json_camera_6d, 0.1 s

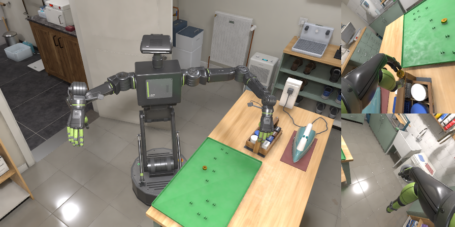R -412 104 1286, 0 77 64, -4 64 -77, 96, tips 15 -12 123, 21 106 124, 4 106 125, -13 107 122, -28 104 102. L 527 141 1591, -1 77 63, 16 -62 76, 31, tips 15 -24 124, 24 -70 126, 6 -70 126, -10 -41 63, -21 -39 58. Base. Camera 1256, 0 -77 -64
{"right": {"position": [-0.412, 0.104, 1.286], "rotation": [0.999, 0.030, -0.029, -0.041, 0.638, -0.769], "gripper": 0.096, "thumb": [0.015, -0.012, 0.123], "index": [0.021, 0.106, 0.124], "middle": [0.004, 0.106, 0.125], "ring": [-0.013, 0.107, 0.122], "little": [-0.028, 0.104, 0.102]}, "left": {"position": [0.527, 0.141, 1.591], "rotation": [-0.986, -0.112, 0.120, 0.164, -0.624, 0.764], "gripper": 0.031, "thumb": [0.015, -0.024, 0.124], "index": [0.024, -0.070, 0.126], "middle": [0.006, -0.070, 0.126], "ring": [-0.010, -0.041, 0.063], "little": [-0.021, -0.039, 0.058]}, "base": [0.000, 0.000, 0.000]}

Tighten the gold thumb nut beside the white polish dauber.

{"right": {"position": [-0.412, 0.104, 1.286], "rotation": [0.999, 0.031, -0.029, -0.042, 0.639, -0.768], "gripper": 0.096, "thumb": [0.015, -0.012, 0.123], "index": [0.021, 0.106, 0.124], "middle": [0.004, 0.106, 0.125], "ring": [-0.013, 0.107, 0.122], "little": [-0.028, 0.104, 0.102]}, "left": {"position": [0.526, 0.140, 1.590], "rotation": [-0.985, 0.104, -0.140, -0.175, -0.625, 0.761], "gripper": 0.032, "thumb": [0.015, -0.024, 0.124], "index": [0.024, -0.070, 0.126], "middle": [0.006, -0.070, 0.126], "ring": [-0.010, -0.041, 0.065], "little": [-0.021, -0.039, 0.060]}, "base": [0.000, 0.000, 0.000]}
